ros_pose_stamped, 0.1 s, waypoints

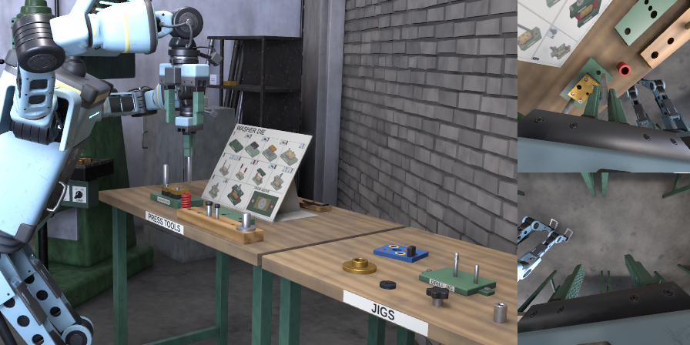R 429 -454 369, 0 -1 -100, 73 -68 1, 74. L 425 280 188, 0 0 -100, -45 -89 0, 15. Base. Camera 477 -2015 514, 8 98 -17, 100 -7 2
right_pose: {position: {x: 0.4289, y: -0.4543, z: 0.3692}, orientation: {x: 0.917, y: 0.398, z: -0.001, w: 0.003}}
right_gripper: {position: 0.0739}
left_pose: {position: {x: 0.4251, y: 0.2804, z: 0.1882}, orientation: {x: -0.973, y: 0.230, z: 0.000, w: 0.001}}
left_gripper: {position: 0.0153}
base: {forward: 0.0000, left: 0.0000, turn_left: 0.000}

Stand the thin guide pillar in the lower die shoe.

right_pose: {position: {x: 0.4287, y: -0.4547, z: 0.3682}, orientation: {x: 0.919, y: 0.395, z: 0.001, w: 0.003}}
left_pose: {position: {x: 0.4216, y: 0.2994, z: 0.1367}, orientation: {x: -0.972, y: 0.236, z: 0.000, w: 0.001}}
left_gripper: {position: 0.0003}
base: {forward: 0.0001, left: -0.0001, turn_left: -0.001}
